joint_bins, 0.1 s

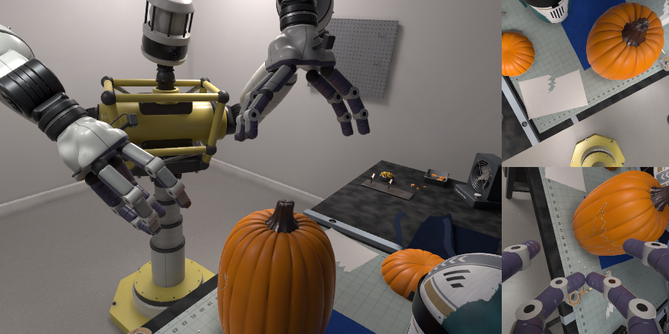R joints 143 29 -141 88 -14 39 172, 852 -135 226, 35 62 -70, 80 20 57, 125, tips 29 -80 235, 29 70 235, -29 13 235, -29 -13 235. L joints 144 15 -125 64 -51 83 -51, 850 192 375, 35 -1 -94, 2 -100 2, 202, tips 29 143 215, 29 -142 217, -29 -142 217, -29 143 217. Torso joints 385. Camera 1496 -209 592, -86 36 -37, 37 93 6

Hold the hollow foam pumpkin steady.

122 131 128 131 143 116 126 158 128 128 128 128 128 128 128 128 128 128 128 128 128 125 127 131 125 120 132 255 128 128 128 128 128 128 128 128 128 128 128 128 128
